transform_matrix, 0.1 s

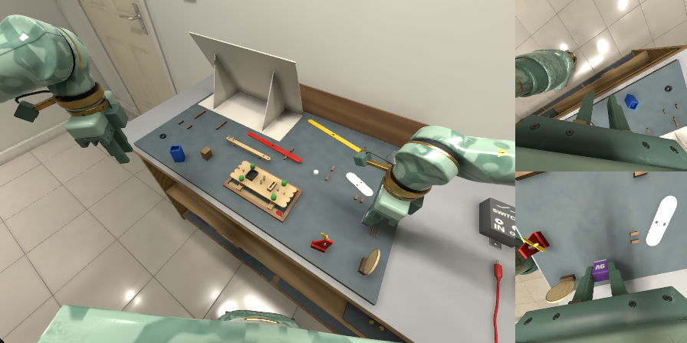R 375 -245 80, 0 -1 -100, 87 -50 1, 25. L 427 338 187, 0 1 -100, 96 26 0, 25. Base. Camera 143 6 513, 62 6 -78, 9 -100 0
right matrix: 0.500 0.866 0.003 0.375 0.866 -0.500 -0.007 -0.245 -0.004 0.006 -1.000 0.080; gripper: 0.025
left matrix: -0.262 0.965 0.000 0.427 0.965 0.262 0.005 0.338 0.005 0.001 -1.000 0.187; gripper: 0.025
base: 0.000 0.000 0.000

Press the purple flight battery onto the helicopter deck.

right matrix: 0.500 0.866 0.004 0.396 0.866 -0.500 -0.005 -0.192 -0.003 0.006 -1.000 0.095; gripper: 0.000
left matrix: -0.262 0.965 0.000 0.427 0.965 0.262 0.004 0.338 0.004 0.001 -1.000 0.187
